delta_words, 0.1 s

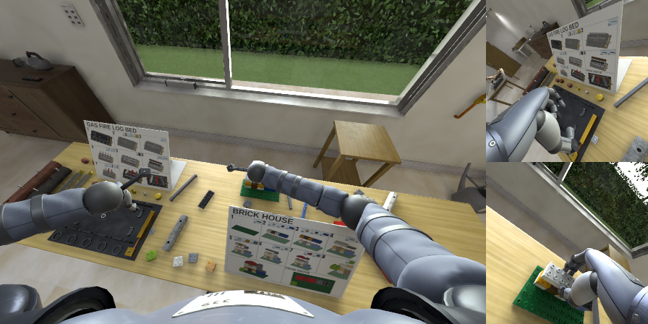R 56 683 447, 0 100 0, 20 0 98, 25, tips 14 28 124, 22 68 125, 5 68 125, -10 43 56, -22 42 51. L -388 552 259, 0 100 0, 76 0 -65, 26, tips 16 -18 106, 16 -76 108, 6 -44 74, -10 -40 66, -22 -39 59. Base. Head 0 52. Camera 766, 0 78 62, 100 0 0

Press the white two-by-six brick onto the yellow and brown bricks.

R down 1 tipaway 0 close 15t506542479i498476491m500477489r500500500l500500500 L right 0 open 1t500500500i500500500m500500500r500500499l500500500 B500500500
